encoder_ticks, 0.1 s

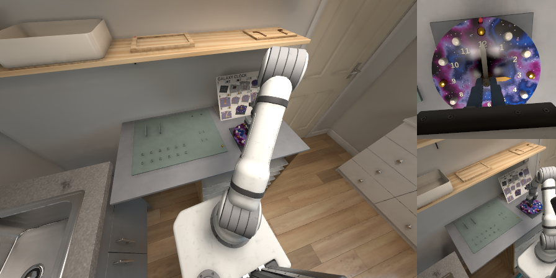R joints 41 36 104 0 39 -36, 462 -351 65, 1 -1 -100, -8 -100 1, 13. Torso joints 578. Base. Head -21 50. Camera -4 122 705, 60 -23 -76, -36 -93 0
2515,2459,3235,2045,2492,1638,13,578,0,0,2048,1806,2615

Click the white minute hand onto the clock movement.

2515,2465,3234,2045,2487,1638,0,578,0,0,2048,1806,2614
